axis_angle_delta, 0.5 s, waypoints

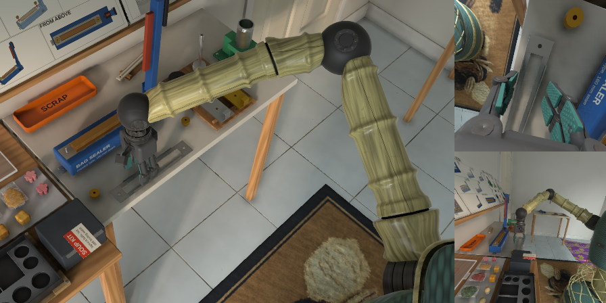R 782 -230 45, 0 0 -100, 97 -25 0, 54. Base. Camera 307 359 1172, 22 -55 -81, -86 -50 10

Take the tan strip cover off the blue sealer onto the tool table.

position: 15.6 -0.2 6.9; rotation: -0.72 0.02 0.70 0.8; gripper: 3.0
base: 0.0 0.0 0.0
